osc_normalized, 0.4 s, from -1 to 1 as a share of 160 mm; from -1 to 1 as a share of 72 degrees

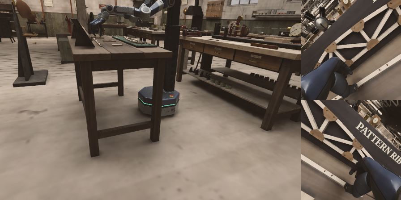R 729 -131 938, 0 1 -100, 100 -5 0, 16, tips 15 25 124, 15 69 126, 6 44 74, -10 40 66, -22 39 60. L 745 188 940, 0 1 -100, -100 5 0, 17, tips 15 -24 124, 15 -69 126, 7 -44 74, -10 -40 66, -21 -39 60. Base. Camera 1000 1886 1067, -39 -83 -40, -91 40 5

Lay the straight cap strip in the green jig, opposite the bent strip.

[-0.001, 0.024, 0.004, 0.000, 0.000, 0.000, 0.66, 0.000, 0.000, 0.000, 0.000, 0.000, 0.000, 0.000, 0.000, 0.000, 0.000, 0.000, 0.000, 0.000, 0.000, 0.000, -0.001, 0.024, -0.004, 0.000, 0.000, 0.000, 0.64, 0.000, 0.000, 0.000, 0.000, 0.000, 0.000, 0.000, 0.000, 0.000, 0.000, 0.000, 0.000, 0.000, 0.000, 0.000, -0.002, 0.008, 0.001]
